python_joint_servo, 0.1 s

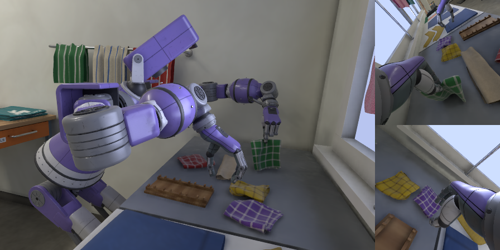R joints 130 61 -80 136 -115 90 -103, 471 -170 893, 0 0 -100, 100 -5 0, 45, tips 15 17 124, 21 76 125, 4 77 125, -12 77 122. L joints 138 46 -96 66 129 -77 -62, 610 218 906, 0 0 -100, -16 99 0, 0, tips 14 -38 125, 17 -51 126, 6 -45 63, -10 -43 56. Torso joints 260. Base. Camera 503 -798 1157, -22 95 -21, 97 23 6
right.servo_j([2.273, 1.056, -1.396, 2.381, -2.015, 1.573, -1.802])
right.gripper.move(0.045)
right.move_thumb(0.015, 0.017, 0.124)
right.move_index(0.021, 0.076, 0.125)
right.move_middle(0.004, 0.077, 0.125)
right.move_ring(-0.012, 0.077, 0.122)
left.servo_j([2.409, 0.799, -1.676, 1.156, 2.248, -1.345, -1.089])
left.gripper.move(0.000)
left.move_thumb(0.014, -0.038, 0.125)
left.move_index(0.017, -0.051, 0.126)
left.move_middle(0.006, -0.045, 0.063)
left.move_ring(-0.010, -0.043, 0.056)
torso.move(0.260)
base.move(0.000, 0.000, 0.000)

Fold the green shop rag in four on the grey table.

right.servo_j([2.279, 1.057, -1.408, 2.380, -2.017, 1.566, -1.799])
right.move_index(0.021, 0.077, 0.125)
left.servo_j([2.414, 0.795, -1.664, 1.078, 2.240, -1.377, -1.093])
left.move_thumb(0.018, -0.068, 0.111)
left.move_index(0.023, -0.022, 0.111)
torso.move(0.261)
